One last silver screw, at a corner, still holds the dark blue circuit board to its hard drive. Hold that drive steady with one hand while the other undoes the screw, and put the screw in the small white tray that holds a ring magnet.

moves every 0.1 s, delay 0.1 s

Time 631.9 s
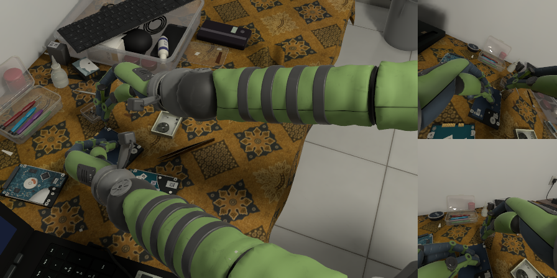C551 R451663397443582504458468585000t515537645i523547643m506552644e583602348 L451673385509557582600496492000t515468646i520450644m501468581e536603277

R501501500
R501503500500499500500
R501503501500496500500
R501503501501492500500
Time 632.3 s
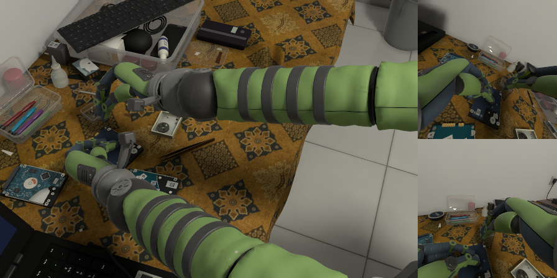C551 R451663397443582504458468585000t515538645i523547643m506552644e583602348 L451673385509557582600496492000t515468646i520450644m501468581e536603277

R502503502502486500500
R502503503502480499500 Li499500500
R502503504502476499500
R502503504502475499500
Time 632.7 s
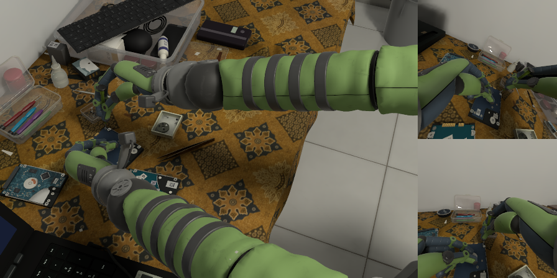C551 R451664397444582496445466576000t515538645i523547643m506552644e583598351 L451673385509557582600496492000t515468646i519450644m501468581e536603278

R502503504503475499500
R502503504503475500500e502484566 Lt497501499
R502503504502476500500e504489572
R502503503502477499500e505497576
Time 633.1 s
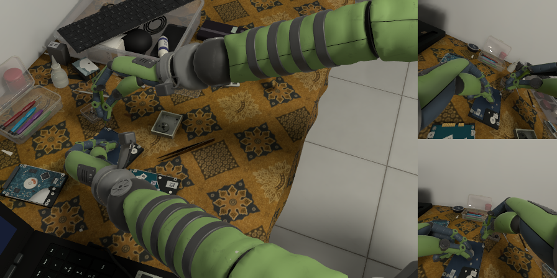C551 R451664397447583484426464557000t515538645i523547643m506552644e584590367 L451673385509557582600496492000t515468646i519450644m501468581e536603278

R502503502502480499500
R502503502501485499500 Li501500500
R502503502501488500500e505511549
R502504501500491500500 Lm499499500
